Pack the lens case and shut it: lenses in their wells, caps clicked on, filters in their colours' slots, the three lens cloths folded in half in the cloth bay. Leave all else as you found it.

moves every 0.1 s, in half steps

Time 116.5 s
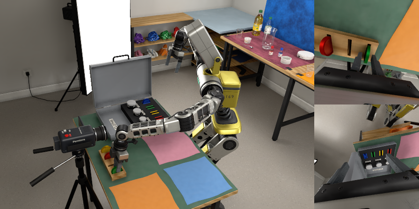C533 R529714693477597488547500412110e565676767 L456771524484598492544500410027e535704534

hold
hold
hold
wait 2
L500488500
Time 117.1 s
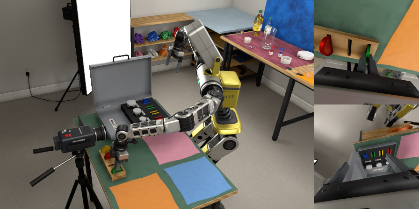C533 R529714693477597488547500412110e565676767 L456771524485598492544500410007e535704534

L500476500
L500468500e504480501
L500464500
L499450502
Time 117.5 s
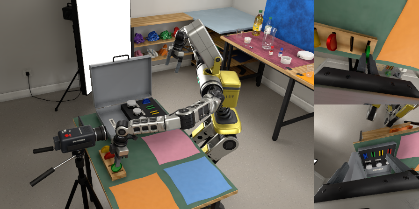C533 R529714693477597488547500412110e565675767 L456763523485598492544500410007e536701534

L501440506
L508434526
L514440551
L522462574
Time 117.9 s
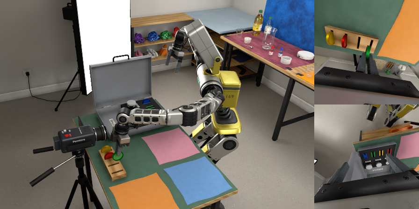C533 R529714693477597488547500412110e565676767 L458750531484598492544500410007e538696533

L525486589
L526498595
L527500598e503486502
L528500596
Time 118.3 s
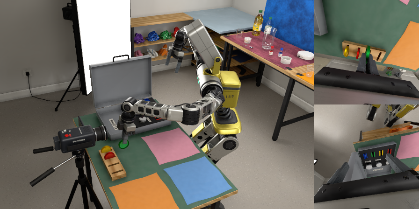C533 R529714693477597488547500412110e565676767 L464749552484598492544500410007e541693532

L526500595
L526500595
L526500595
L528500596e478482523
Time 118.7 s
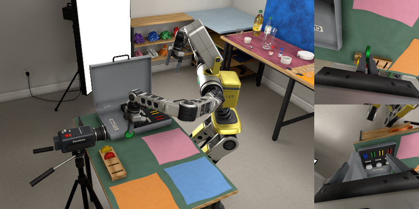C533 R529714693477597488547500412110e565676767 L470749573484598492544500410007e538691535

L528500596e474480528
L526500595e470480533
L525500596e468478539
L525500596
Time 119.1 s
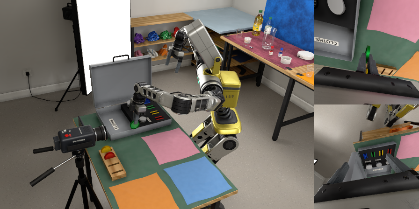C533 R529714693477597488547500412110e565676767 L476749594484598492544500410007e531686542

L528500596
L528500596
L526500595
L526498595
